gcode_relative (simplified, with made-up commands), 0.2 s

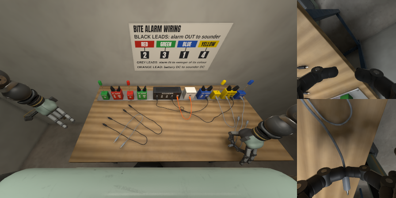R 263 -471 72, -8 15 -99, -97 -23 4, 0, tips 0 -11 129, 23 84 142, 0 5 131, -23 81 144. L 427 520 128, 8 -13 -99, 64 77 -5, 24, tips 0 22 129, 23 -101 131, 0 -20 131, -23 -102 130. Base. Head 0 52. Camera 126 0 666, 62 0 -79, 0 -100 0

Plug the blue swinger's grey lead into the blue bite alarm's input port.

T1 G91 G1 X23.0 Y6.1 Z1.9 A-1.6 B0.0 C-12.8 S0.0
T1 M100 (thumb) 0.0 1.0 -0.8
T1 M100 (index) 0.0 -0.6 -0.4
T1 M100 (middle) 0.0 -2.1 -1.7
T1 M100 (ring) 0.0 2.3 -0.6
T2 G91 G1 X0.8 Y0.1 Z-0.4 A0.0 B0.0 C0.0 S24.3
